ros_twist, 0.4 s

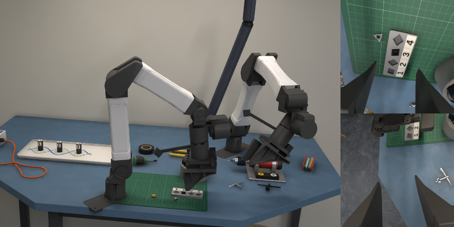R -212 -6 141, 19 57 -80, 78 -58 -22, 58. L -78 115 45, -10 -9 -99, 63 -77 1, 68. Camera -878 1009 669, 67 -67 -31, -69 -72 5

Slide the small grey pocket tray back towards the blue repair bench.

right_twist: {linear: {x: 0.000, y: -0.001, z: 0.000}, angular: {x: 0.00, y: 0.00, z: 0.00}}
right_gripper: {position: 0.058}
left_twist: {linear: {x: -0.002, y: 0.002, z: -0.025}, angular: {x: 0.05, y: -0.02, z: 0.02}}
left_gripper: {position: 0.068}
